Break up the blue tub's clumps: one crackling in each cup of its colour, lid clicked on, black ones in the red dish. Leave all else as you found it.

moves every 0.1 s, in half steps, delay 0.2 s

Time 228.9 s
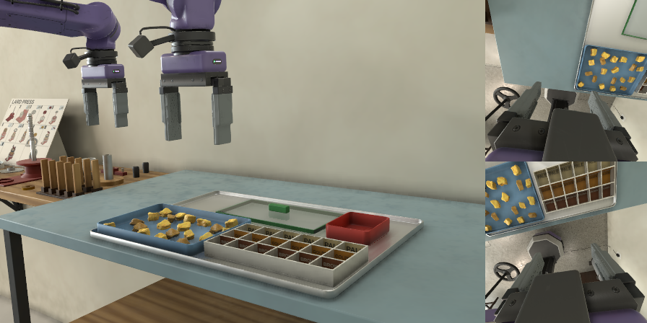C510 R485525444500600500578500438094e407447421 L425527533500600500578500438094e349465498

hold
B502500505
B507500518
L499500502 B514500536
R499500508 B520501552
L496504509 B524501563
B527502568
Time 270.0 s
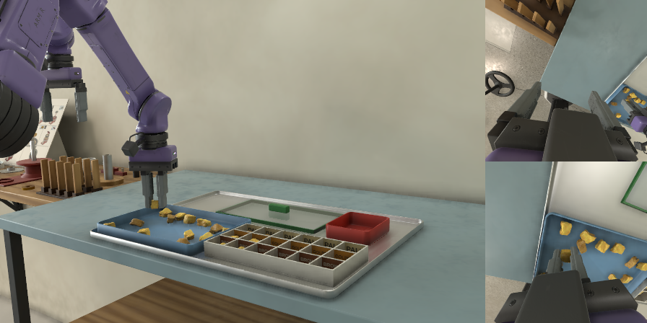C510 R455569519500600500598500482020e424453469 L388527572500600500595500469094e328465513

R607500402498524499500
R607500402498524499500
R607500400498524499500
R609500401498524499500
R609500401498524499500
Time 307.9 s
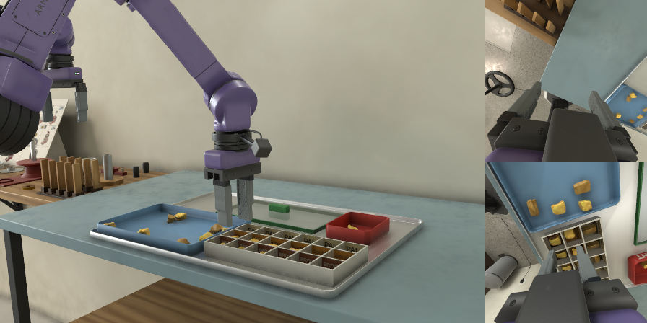C510 R493566475501600500571500570040e440449455 L388527572500600500595500469094e328465513

R448502551
hold
R490500509
hold
hold
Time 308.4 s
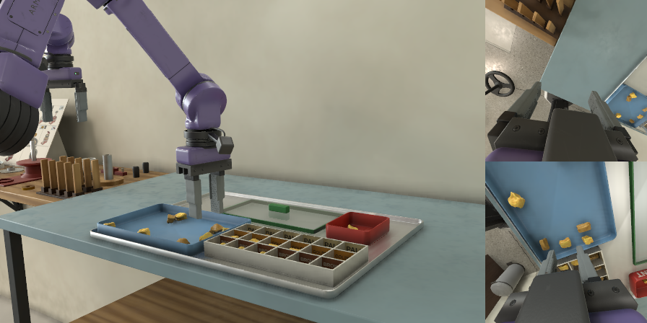C510 R483566485500600500575500566040e433449460 L388527572500600500595500469094e328465513

hold
R502526501500490500503
R503554499500482500500
R503570497
R503566499501490498497
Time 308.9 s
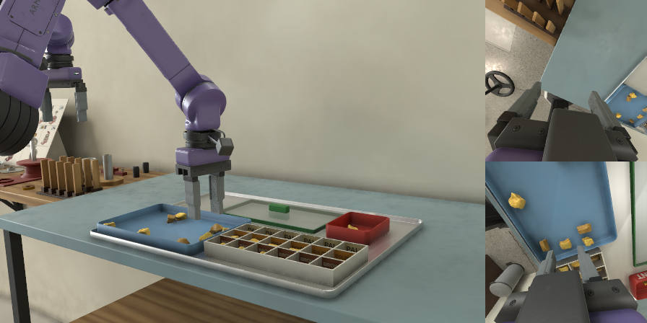C510 R483569485500600500572500569043e435450460 L388527572500600500595500469094e328465513

R500546500
R498528499
R498512499500500500497
hold
R500502500500500500497
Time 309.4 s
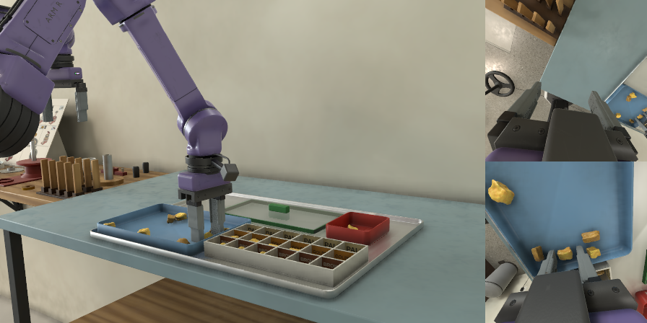C510 R483578485500600500569500572037e442454463 L388527572500600500595500469094e328465513

hold
R500500500500500500497
hold
R500500500500500500497
hold
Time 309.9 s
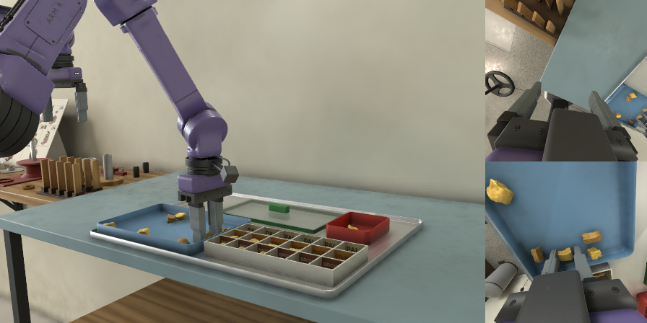C510 R483579485500600500569500572031e442454463 L388527572500600500595500469094e328465513

R500500500500500500497
hold
R500500500500500500497
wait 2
R500494500
R501472498
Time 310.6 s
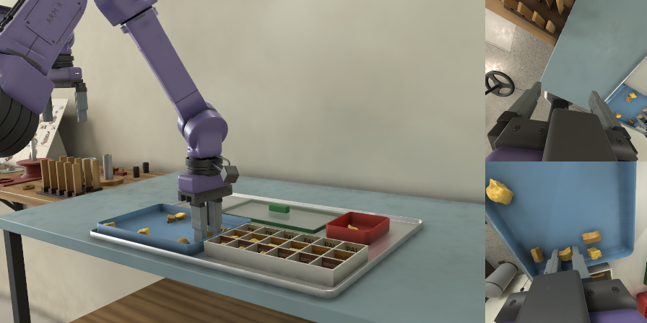C510 R483579485500600500569500572024e442454463 L388527572500600500595500469094e328465513

R505448493
R527438474500498500500e478474468
R552442449500496500500e499478459
R576462426500494500500e526490454
R589480414500492500500e549498452
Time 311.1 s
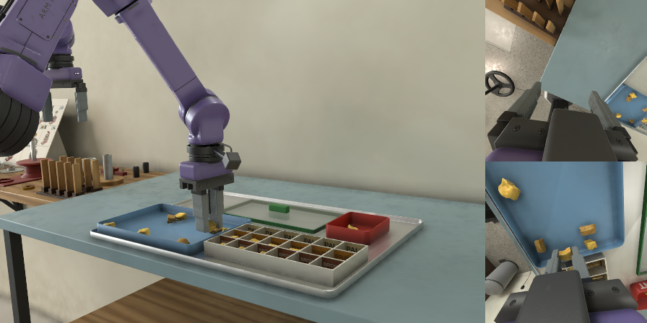C510 R486570482500600500568500573024e439450459 L388527572500600500595500469094e328465513

R594494408500492500500e559508454
R596498408500490500500
R594500408498490499500
R596500408498490499500
R596502408498492499500
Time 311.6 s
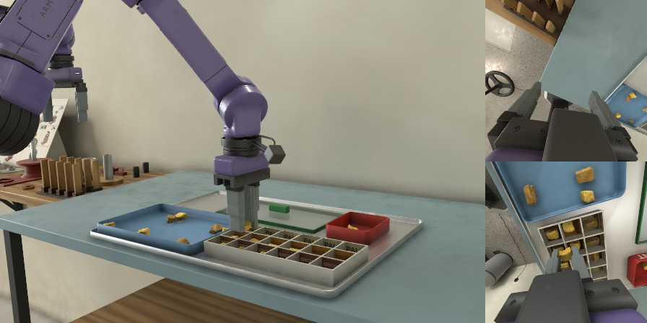C510 R505567464500600501564500577024e450451448 L388527572500600500595500469094e328465513

R595506410498492499500
R582514420498492499500
R567520434
R542518458501496498500
hold
